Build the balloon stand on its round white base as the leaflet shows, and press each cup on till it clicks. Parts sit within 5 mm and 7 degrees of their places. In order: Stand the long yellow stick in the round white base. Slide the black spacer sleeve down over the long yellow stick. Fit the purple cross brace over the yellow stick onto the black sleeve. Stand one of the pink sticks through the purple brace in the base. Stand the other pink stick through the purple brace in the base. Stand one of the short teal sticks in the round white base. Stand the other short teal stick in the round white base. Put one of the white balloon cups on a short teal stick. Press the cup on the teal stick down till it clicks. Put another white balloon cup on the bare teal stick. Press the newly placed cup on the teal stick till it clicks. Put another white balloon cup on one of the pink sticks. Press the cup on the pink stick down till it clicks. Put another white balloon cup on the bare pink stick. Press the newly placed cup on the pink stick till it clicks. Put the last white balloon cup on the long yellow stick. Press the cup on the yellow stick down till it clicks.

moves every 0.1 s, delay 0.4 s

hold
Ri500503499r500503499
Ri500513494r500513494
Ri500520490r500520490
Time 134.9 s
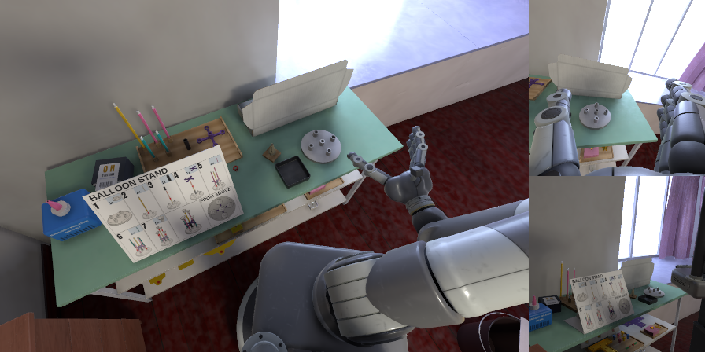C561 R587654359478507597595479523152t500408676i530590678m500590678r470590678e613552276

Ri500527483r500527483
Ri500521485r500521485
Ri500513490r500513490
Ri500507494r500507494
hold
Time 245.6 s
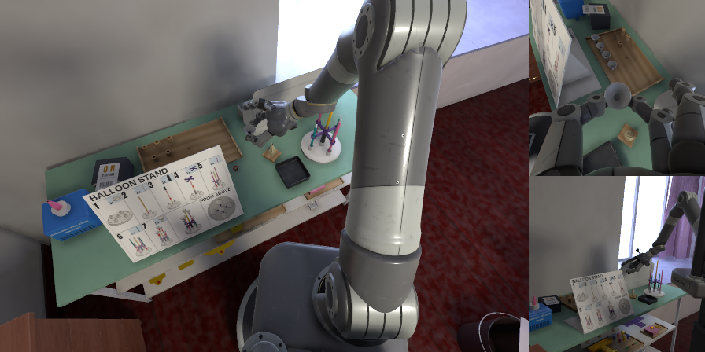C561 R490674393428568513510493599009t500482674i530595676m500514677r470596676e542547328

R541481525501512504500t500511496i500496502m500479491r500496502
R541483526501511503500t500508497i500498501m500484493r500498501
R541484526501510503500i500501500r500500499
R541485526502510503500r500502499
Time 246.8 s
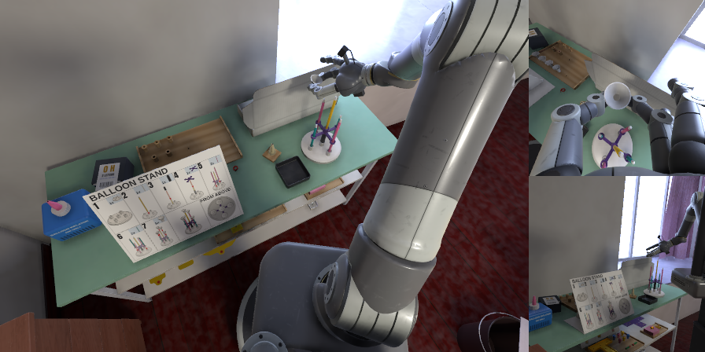C561 R545651426433557548555494584010t500481674i530593677m500514677r470593677e563546323

R531529498499496497500
R521539489498493497500t500511496m500482492
R511543483498490496500t500514494m500478489
R504541481498488495500t500516493m500474487
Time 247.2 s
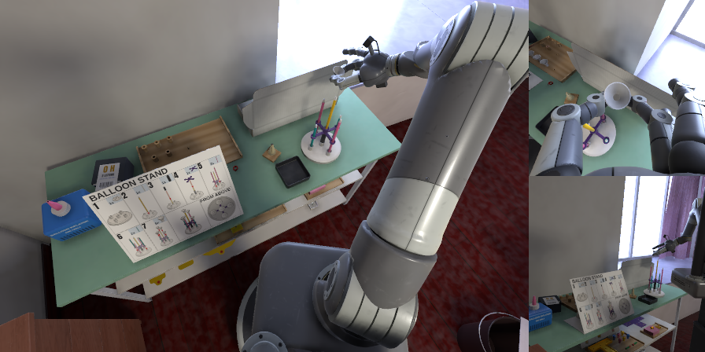C561 R565652434435558549556493583011t500481675i530594676m500514677r470594676e571554328

R500532486498490496500t500519492m500470485
R498522491499492497500t500521490m500467481
R498517493499492497500t500520491m500468483
R499515494499493497500t500515494i500497502m500476488r500497501
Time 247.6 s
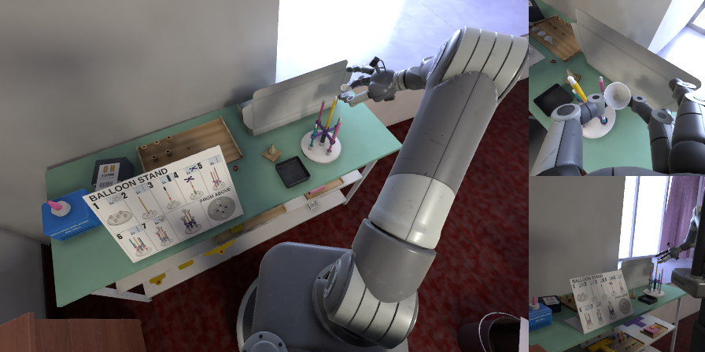C561 R573669429432563538544493589010t500481674i530594676m500514677r470594677e578565333

R499510497499496498500t500509497i500496502m500484493r500496502
Rt500508497i500498501r500498501
Rt500509497i500501500m500484493r500501500
Ri500502499r500502499
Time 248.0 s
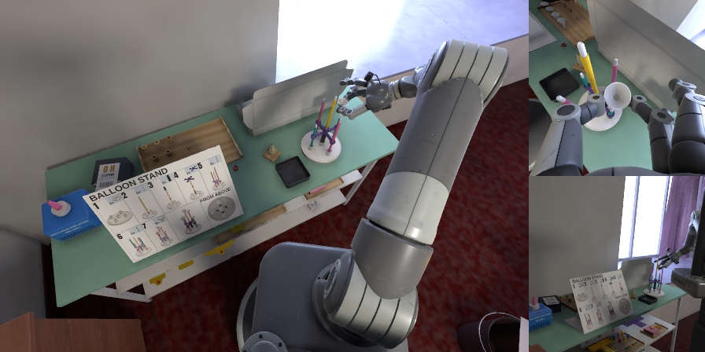C561 R573679425431567528532493595009t500482674i530594676m500514677r470594677e579572337

hold
hold
hold
hold
hold
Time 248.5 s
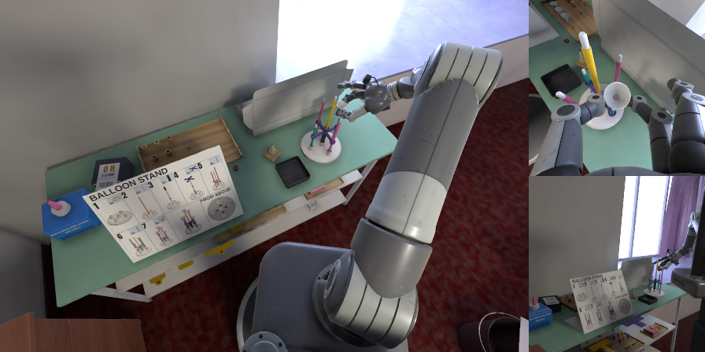C561 R572680424431568526529493595010t500481675i530593677m500514677r470593677e579574338

R496499501
R493498502
R494498502
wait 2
R500500500
hold
